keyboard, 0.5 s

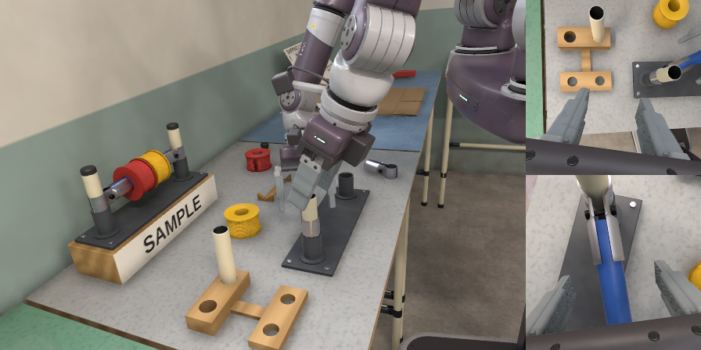R 50 409 739, -1 88 -47, -100 0 2, 94. L 43 260 515, -34 90 26, 59 -1 81, 56. Base. Camera 476, -4 41 91, 99 10 0

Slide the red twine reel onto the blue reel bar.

R> a2 r33 w14 e2 j1
